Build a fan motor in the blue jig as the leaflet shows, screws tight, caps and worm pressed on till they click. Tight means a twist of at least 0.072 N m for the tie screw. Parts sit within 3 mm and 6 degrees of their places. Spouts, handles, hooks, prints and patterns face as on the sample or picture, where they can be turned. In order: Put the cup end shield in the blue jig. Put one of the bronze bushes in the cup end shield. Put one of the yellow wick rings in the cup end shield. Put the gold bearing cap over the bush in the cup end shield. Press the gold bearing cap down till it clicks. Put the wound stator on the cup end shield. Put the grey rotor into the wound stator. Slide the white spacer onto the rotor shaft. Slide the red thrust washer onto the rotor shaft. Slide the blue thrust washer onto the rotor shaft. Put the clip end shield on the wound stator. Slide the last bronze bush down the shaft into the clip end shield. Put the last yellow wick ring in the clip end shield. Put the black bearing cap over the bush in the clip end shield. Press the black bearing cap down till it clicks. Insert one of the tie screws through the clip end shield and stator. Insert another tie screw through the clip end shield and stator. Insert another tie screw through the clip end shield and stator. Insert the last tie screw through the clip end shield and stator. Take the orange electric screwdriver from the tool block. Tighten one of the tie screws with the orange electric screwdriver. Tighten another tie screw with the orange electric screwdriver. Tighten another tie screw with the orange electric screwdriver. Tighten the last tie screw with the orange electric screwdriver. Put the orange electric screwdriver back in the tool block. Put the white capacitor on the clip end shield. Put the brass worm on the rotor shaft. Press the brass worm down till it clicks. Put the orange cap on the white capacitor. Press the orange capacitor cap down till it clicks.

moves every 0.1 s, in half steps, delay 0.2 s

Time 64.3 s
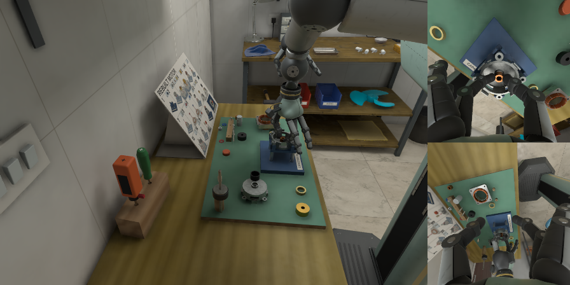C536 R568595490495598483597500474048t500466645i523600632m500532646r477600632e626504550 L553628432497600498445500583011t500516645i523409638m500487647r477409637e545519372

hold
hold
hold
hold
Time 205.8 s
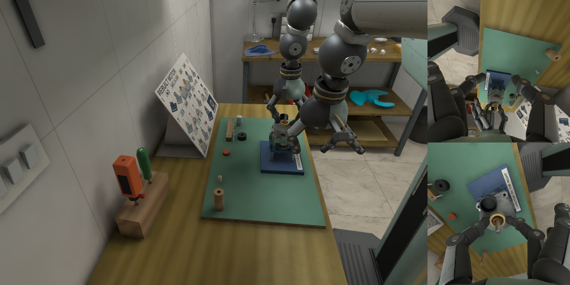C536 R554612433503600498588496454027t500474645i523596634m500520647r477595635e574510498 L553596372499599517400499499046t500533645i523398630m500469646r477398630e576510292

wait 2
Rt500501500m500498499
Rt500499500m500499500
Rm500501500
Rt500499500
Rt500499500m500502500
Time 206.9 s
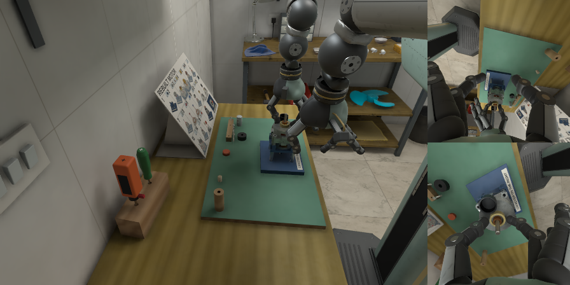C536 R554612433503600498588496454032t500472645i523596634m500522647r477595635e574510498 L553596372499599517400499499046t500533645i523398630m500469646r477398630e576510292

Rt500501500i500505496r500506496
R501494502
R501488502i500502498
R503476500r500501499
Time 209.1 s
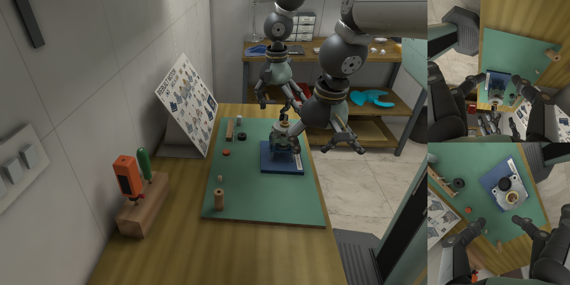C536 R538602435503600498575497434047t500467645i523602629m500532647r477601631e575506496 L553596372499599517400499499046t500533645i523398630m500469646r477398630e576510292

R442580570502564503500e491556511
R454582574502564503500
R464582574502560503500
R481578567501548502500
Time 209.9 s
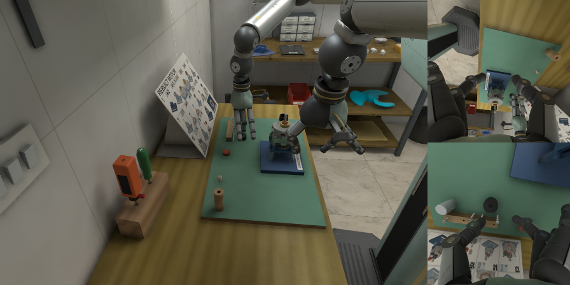C536 R521636463501600500507500400048t500467645i523602629m500532647r477601631e573530504 L553596373499599517400499499046t500533645i523398630m500469646r477398630e576510292

R509514509
R507506503500500500500
R504502502
hold
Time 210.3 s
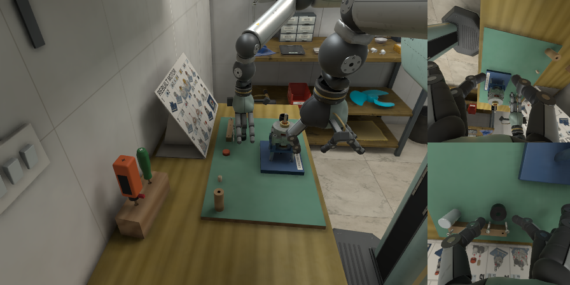C536 R523640466500600500504500400048t500467645i523602629m500532647r477601631e574532506 L553596373499599517400499499046t500533645i523398630m500469646r477398630e576510292

hold
hold
R503506500
R503516500
R503522500
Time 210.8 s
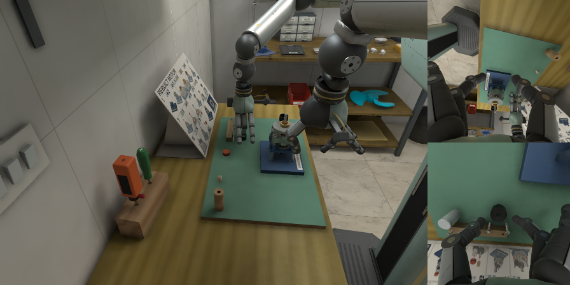C536 R523640466500600500504500400048t500467645i523602629m500532647r477601631e574533506 L553596373499599517400499499046t500533645i523398630m500469646r477398630e576510292

R503524500
R503520500
R503512500
hold
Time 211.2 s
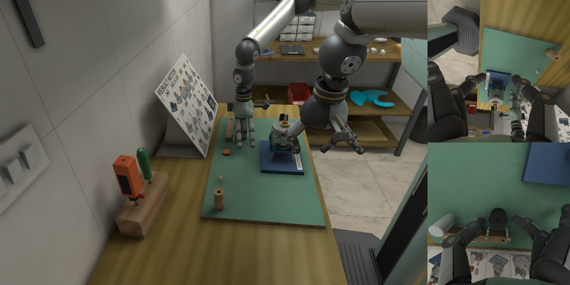C536 R523646466501600500504500400048t500467645i523602629m500532647r477601631e574536505 L553596373499599517400499499046t500533645i523398630m500469646r477398630e576510292

hold
hold
R501498502
hold
hold
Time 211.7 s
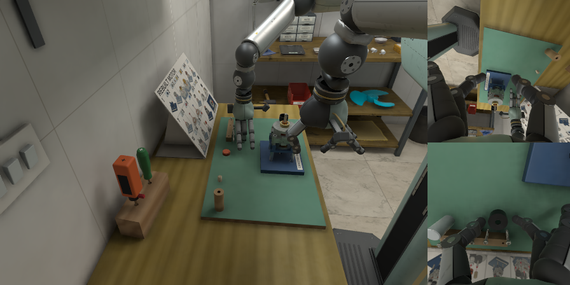C536 R523646466500600500504500400048t500467645i523602629m500532647r477601631e574537505 L553596372499599517400499499046t500533645i523398630m500469646r477398630e576510292

hold
Rt500503500m500496499r500502498
Rt500505500m500494499
Rm500495500
Rt500505500m500496500r500502498
Rt500505500m500496500
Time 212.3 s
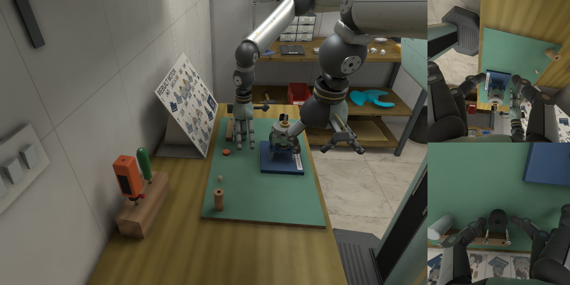C536 R523646466500600500504500400040t500470645i523602629m500528646r477601631e574537505 L553596373499599517400499499046t500533645i523398630m500469646r477398630e576510292

Rt500505500m500495500
Rt500505500
Rt500501500m500499500
Rt500502499i500498502m500495498r500500499
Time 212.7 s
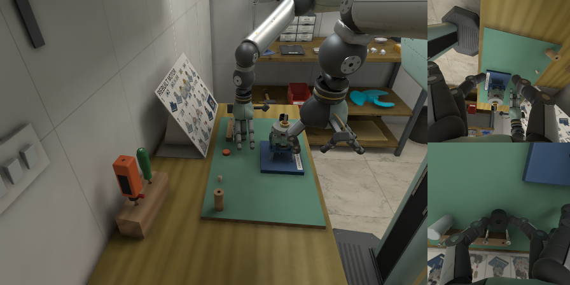C536 R523646466500600500504500400033t500474645i523602629m500525647r477600631e574537505 L553596373499599517400499499046t500533645i523398630m500469646r477398630e576510292

Ri500497503r500499501
Rt500504499i500496503m500494499r500498502
Ri500495504r500499501
Ri500495504r500499501
hold
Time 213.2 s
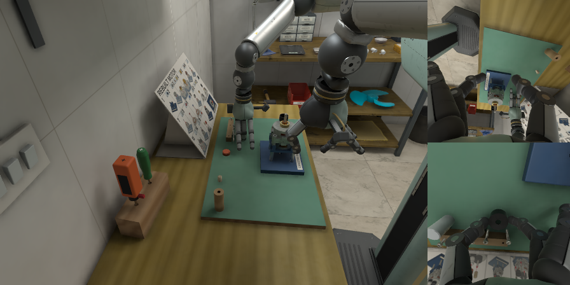C536 R523646466500600500504500400032t500474645i523599632m500524646r477598634e574537505 L553596373499599517400499499046t500533645i523398630m500469646r477398630e576510292

Ri500496503r500499501
R503492500i500495503
R503482500
R504462502500498500500
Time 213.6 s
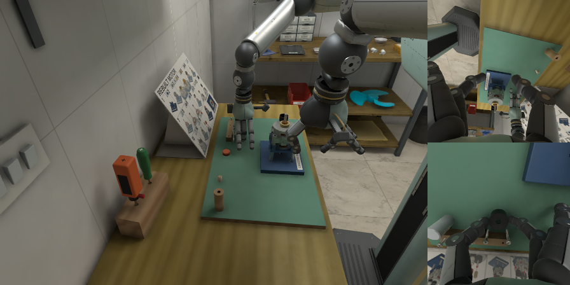C536 R523646466500600500504500400032t500474645i523594636m500524647r477597634e574536505 L553596373499599517400499499046t500533645i523398630m500469646r477398630e576510292

R504438502500494500500e500456507
R508414497500488500500
R513396491500480500500
R521390481500472500500
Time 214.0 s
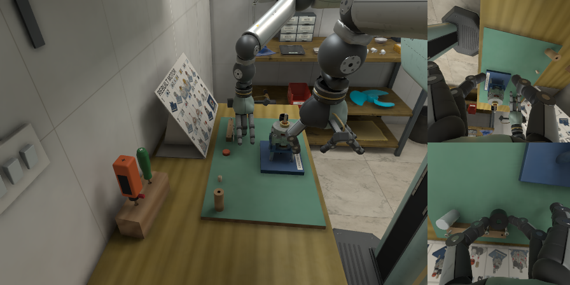C536 R523636465500600500507500400032t500474645i523591638m500524647r477596635e575527507 L553596373499599517400499499046t500533645i523398630m500469646r477398630e576510292

R530388469502464499500
R543396457502460499500e510428490
R554408445502460499500e512418479
R564424435500460497500e510426473
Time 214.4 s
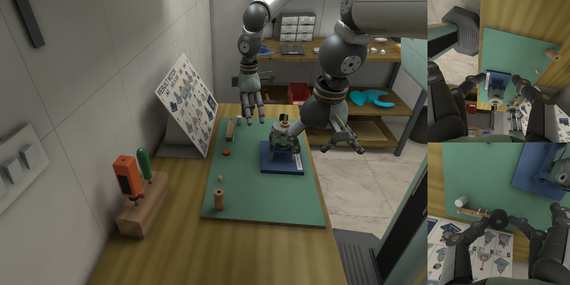C536 R528612460500600500530500405032t500474645i523591638m500524647r477596635e578512508 L553596373499599517400499499046t500533645i523398630m500469646r477398630e576510292

R571444428500462497500e506446471
R573464427500468500500
R568480433500476500500
R555496446499482498500
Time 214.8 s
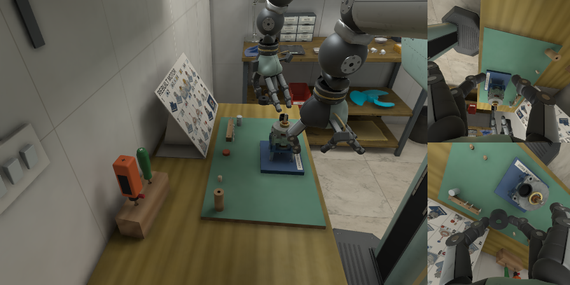C536 R542597445500600501557501418032t500474645i523591638m500524647r477596635e580499502 L553596372499599517400499499046t500533645i523398630m500469646r477398630e576510292

R541508461499488498500
R526514474
R515516490499498498500
R506510498
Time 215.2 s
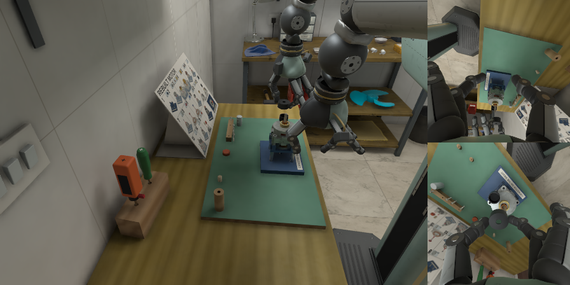C536 R553597434500600501567501425032t500474645i523591638m500524647r477596635e578499497 L553596372499599517400499499046t500533645i523398630m500469646r477398630e576510292

R504504502
hold
hold
R501498502
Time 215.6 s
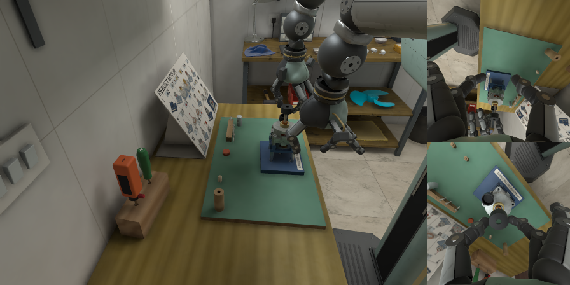C536 R554599433500600501567500426032t500474645i523591638m500524647r477596635e577500497 L553596373499599517400499499046t500533645i523398630m500469646r477398630e576510292

hold
hold
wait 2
R504508502
R502518503497500500500
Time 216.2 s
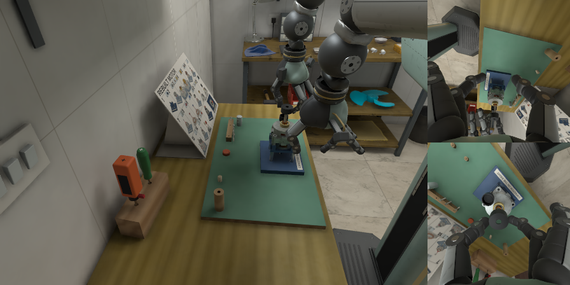C536 R554599433500600501567500426032t500474645i523591638m500524647r477596635e577500497 L553596372499599517400499499046t500533645i523398630m500469646r477398630e576510292

R501522502496500498500
R501520502
R503516500
R503512500
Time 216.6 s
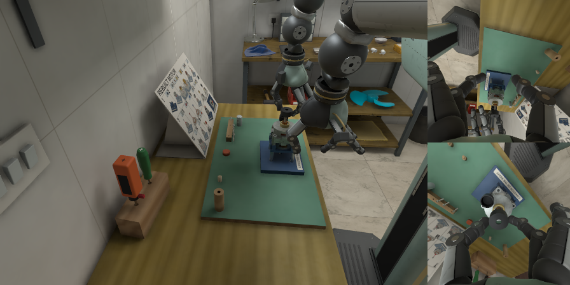C536 R553603433502600499567498426032t500474645i523591638m500524647r477596635e576504498 L553596373499599517400499499046t500533645i523398630m500469646r477398630e576510292

R504508502
R504506502
hold
hold
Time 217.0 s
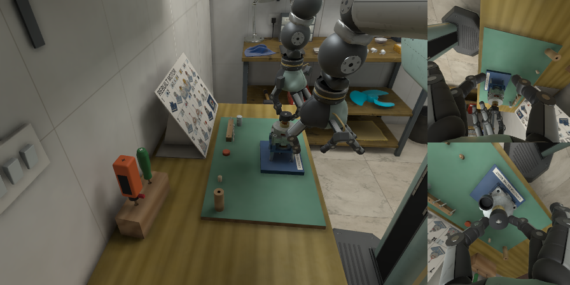C536 R553606433502600499567498426032t500474645i523591638m500524647r477596635e576505498 L553596372499599517400499499046t500533645i523398630m500469646r477398630e576510292

hold
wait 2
R501508502
R502516503
R502520503
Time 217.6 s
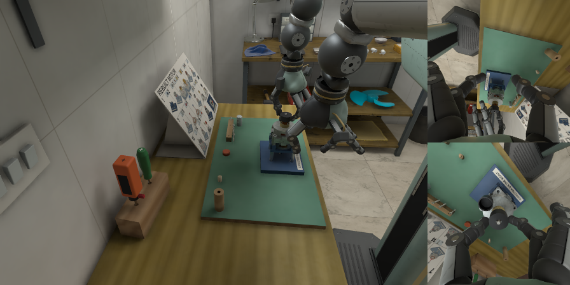C536 R553606433501600499567498426032t500474645i523591638m500524647r477596635e575506498 L553596372499599517400499499046t500533645i523398630m500469646r477398630e576510292

R501518502e495508493
R503514500
R503506500
R504502502
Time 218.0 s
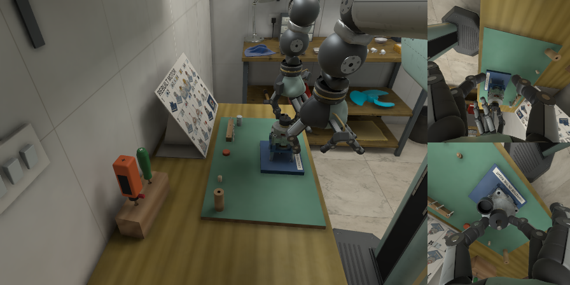C536 R553611433502600499567498426032t500474645i523591638m500524647r477596635e574507497 L553596373499599517400499499046t500533645i523398630m500469646r477398630e576510292

R502500503
hold
hold
hold
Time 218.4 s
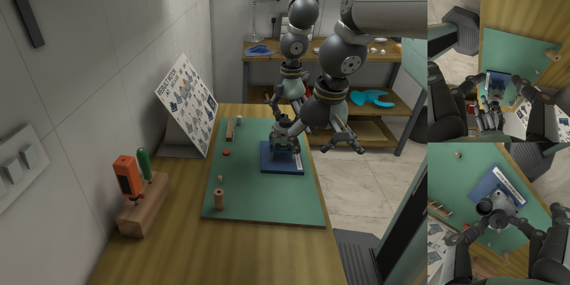C536 R553611433501600499567498426032t500474645i523591638m500524647r477596635e574508497 L553596372499599517400499499046t500533645i523398630m500469646r477398630e576510292

Rt500501500m500497499
Rt500499500m500499500
Rm500501500
Rt500499500m500501500
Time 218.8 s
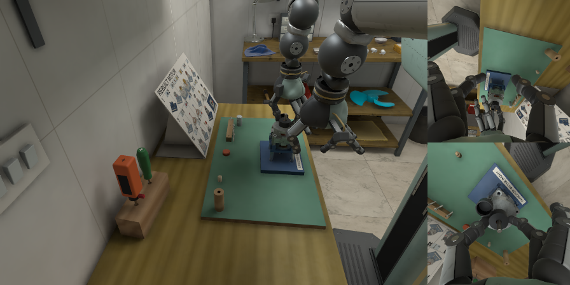C536 R553611433501600499567498426032t500474645i523591638m500524647r477596635e574508497 L553596372499599517400499499046t500533645i523398630m500469646r477398630e576510292

Rt500499500m500501500
Rt500499500m500502500
Rt500496500m500504500
Ri500503498r500501499
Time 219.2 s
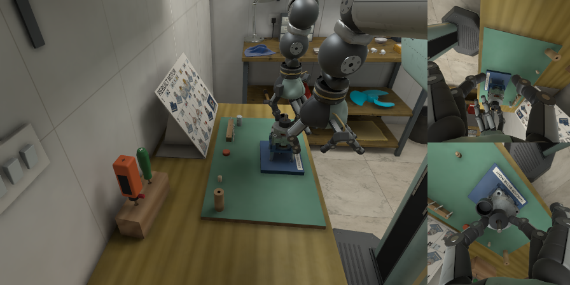C536 R553611433501600499567498426035t500473645i523591638m500526647r477596635e574508497 L553596372499599517400499499046t500533645i523398630m500469646r477398630e576510292

Ri500507496r500504497
Ri500507495r500505496
R503492500i500507495r500504497
R503484500i500505496r500504496
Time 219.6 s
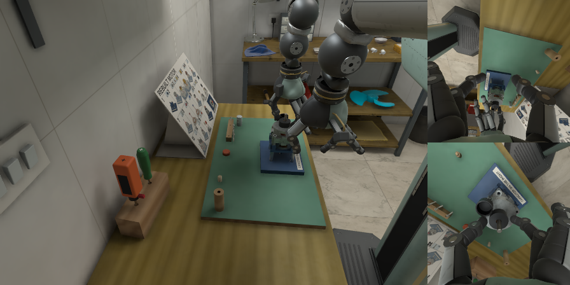C536 R553611433501600499567498426042t500469645i523596635m500529647r477597634e574508497 L553596372499599517400499499046t500533645i523398630m500469646r477398630e576510292

R503478500i500504496r500503497
R504476502i500502498
R504482502r500503498
hold
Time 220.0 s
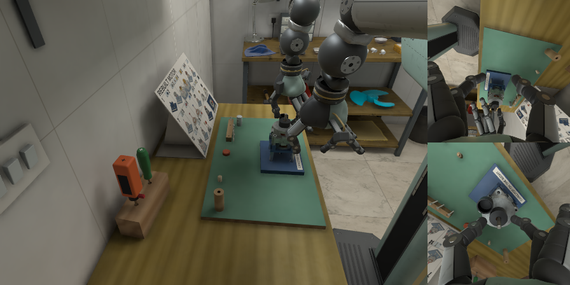C536 R553608433501600499567498426043t500469645i523601630m500529647r477599633e575505498 L553596372499599517400499499046t500533645i523398630m500469646r477398630e576510292

R501498502r500504497
R501498502i500501500
hold
hold
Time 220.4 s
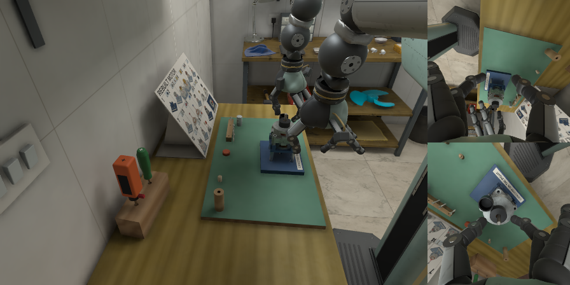C536 R553606433501600499567498426043t500469645i523602629m500529647r477602630e575505498 L553596373499599517400499499046t500533645i523398630m500469646r477398630e576510292

Rt500504500m500496500r500501499
R503500500t500507500m500492500
R503502500t500510500m500489500
Rt500512500m500488500
R502500503t500504499m500494498
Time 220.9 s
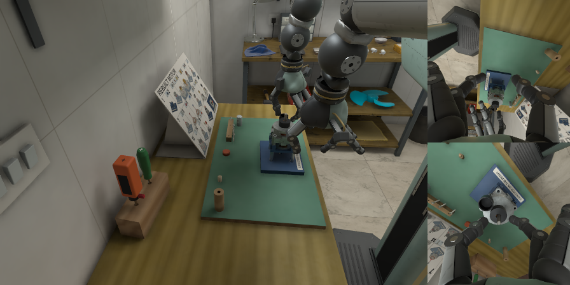C536 R553607433501600499567498426031t500474645i523603629m500523647r477601631e575505498 L553596373499599517400499499046t500533645i523398630m500469646r477398630e576510292

Rt500514495i500497503m500479491r500499501
R504500502501500502500t500502500i500499500m500497500r500502498
Rt500503501r500502498
R503500500t500502500m500498500r500501499
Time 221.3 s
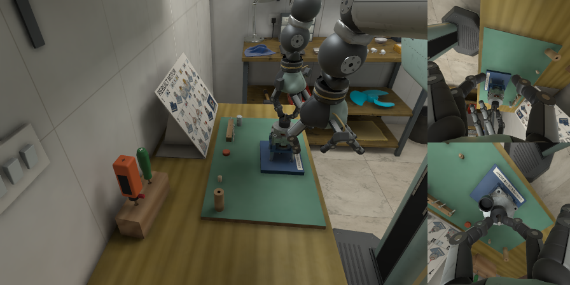C536 R553607433501600499567499426006t500485643i523602630m500509643r477601631e575505497 L553596373499599517400499499046t500533645i523398630m500469646r477398630e576510292

R501502502t500512496i500499501m500482492r500498502
Rt500500501i500504496m500502501r500503497
R504500502i500504496m500506503r500503497
R504502502500500503500m500508503
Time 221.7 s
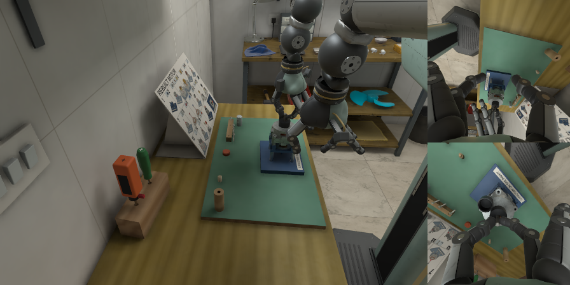C536 R553608433501600500567499426004t500487643i523598633m500508644r477600632e575505497 L553596372499599517400499499046t500533645i523398630m500469646r477398630e576510292

R504504502i500502498r500503497
R503506500m500501500
R503510500i500502498
R503514500
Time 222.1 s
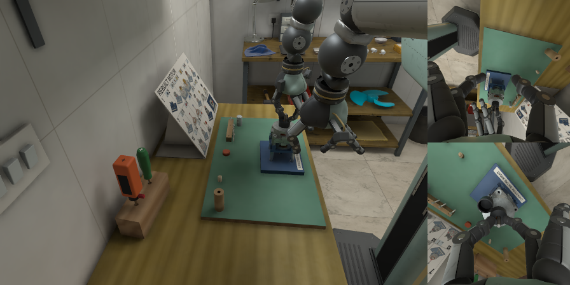C536 R553608433500600500567500426012t500484645i523597634m500514647r477600632e575506497 L553596373499599517400499499046t500533645i523398630m500469646r477398630e576510292

R504518502
R502524503
R502526503
R504530502i500507494r500503498
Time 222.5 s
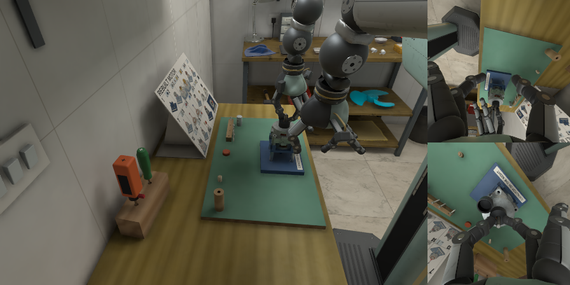C536 R553609433499600500567501426012t500485644i523596635m500515646r477600632e575506497 L554596372499599517400499499046t500533645i523398630m500469646r477398630e576510292

R504534502t500504499i500506495m500493498r500501499
Rt500509497i500502498m500486495r500498502
Rt500515494i500497502m500478490r500494505
R506532501t500517493i500494504m500474487r500494505
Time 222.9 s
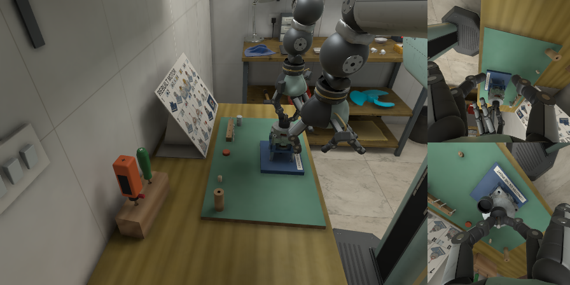C536 R553609433498600500567501425007t500486643i523599633m500512644r477601631e575507497 L554596373499599517400499499046t500533645i523398630m500469646r477398630e576510293

Ri500496503r500494505
Rt500518493i500498501m500473486r500494505
Rt500515494m500475487r500494505
R506528501t500511496i500501500m500481491r500497502
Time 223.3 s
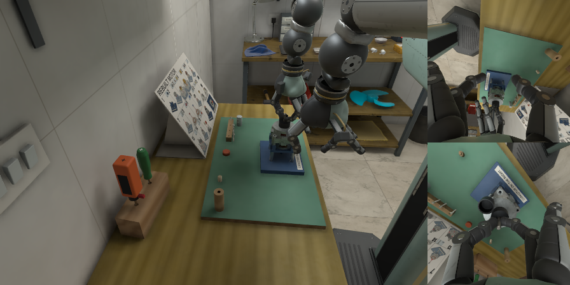C536 R553610433498600501567502426002t500490641i523589640m500509643r477594637e575507497 L554596372499599517400499499046t500533645i523398630m500469646r477398630e576510292

R506522501t500504499m500493498r500501499
R506514501t500499500m500500501r500504497
R506506501m500501500
R506496501
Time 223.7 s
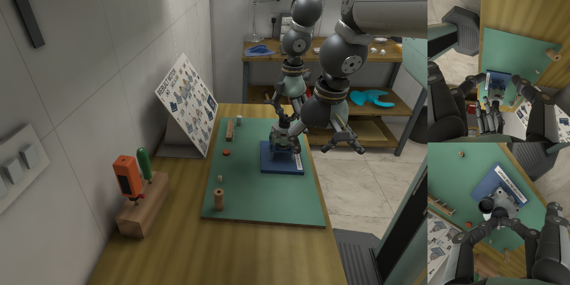C536 R553609433499600500567501426002t500489641i523589640m500509643r477589640e575507497 L553596373499599517400499499046t500533645i523398630m500469646r477398630e576510292

R506486501r500504497
R506474501e507480503
R504464502
R503458500m500498500
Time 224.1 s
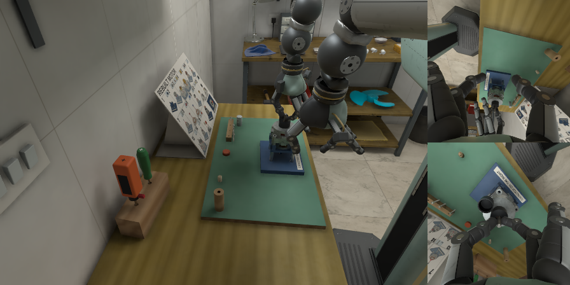C536 R553607433500600500567500426006t500488641i523589640m500512643r477592638e575505497 L553596372499599517400499499046t500533645i523398630m500469646r477398630e576510292

R503468500
R501480502t500497502i500506496m500503502r500505496
Rt500495503i500509493m500505502r500504497
Rt500494503i500509493m500506502r500504497
